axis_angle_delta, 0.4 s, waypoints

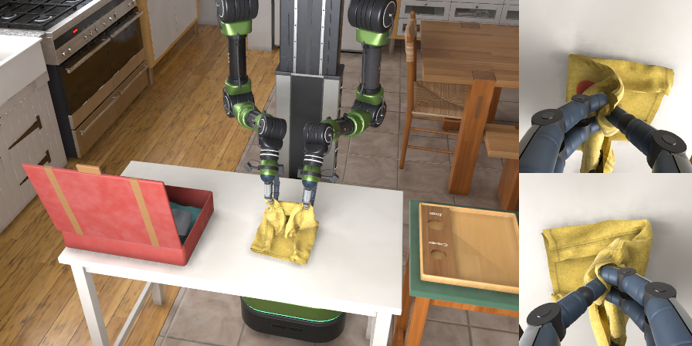R 415 -27 144, 0 7 -100, -100 1 0, 0, tips 0 -7 146, 12 3 147, -12 4 147. L 417 92 143, 0 -7 -100, 100 1 0, 0, tips 0 7 145, 12 -6 147, -12 -4 146. Base. Camera 1838 304 1232, -80 -21 -56, -24 97 -1

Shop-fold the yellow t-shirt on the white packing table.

right position: 9.7 -1.1 -7.2; rotation: 0.02 0.94 -0.33 4.7; thumb: 0.0 3.2 -2.2; index: 0.0 -2.5 -1.5; middle: 0.0 -2.6 -1.5
left position: 9.8 -0.9 -7.2; rotation: 0.04 0.96 0.27 4.6; gripper: 0.1; thumb: 0.0 -3.1 -2.0; index: 0.0 2.8 -1.6; middle: 0.0 2.3 -1.4
